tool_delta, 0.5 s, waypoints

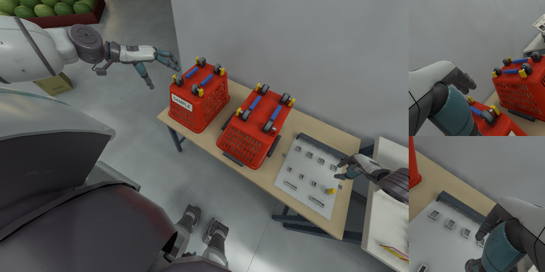R 641 641 172, -1 100 0, 60 0 80, 25, tips 22 26 153, 22 89 155, 9 54 93. L -179 391 517, 40 91 14, -85 43 -32, 119, tips 21 14 152, 30 -130 154, 6 -130 154. Base. Camera 809, 0 87 49, 100 0 0

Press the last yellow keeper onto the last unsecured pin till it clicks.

R426464585500500499500t500500500i500500500m500500500 L500500500m500500500
